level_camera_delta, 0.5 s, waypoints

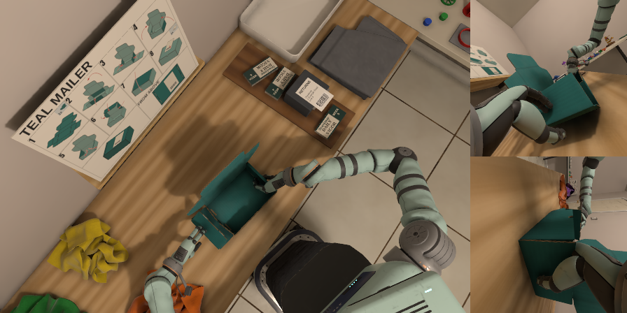R 94 1166 176, -49 76 42, -73 -10 -68, 10, tips 13 28 105, 18 51 105, 4 50 105. L -107 1130 -23, 43 81 40, -29 55 -79, 42, tips 13 -12 105, 18 -66 105, 3 -66 105. Base. Camera 1197, 0 98 22, 100 0 0

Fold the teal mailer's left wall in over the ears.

R499508502502500503490t501503500i500501500m500500500 L540505540501499500502t500501500i500498500m500499500 B500500500
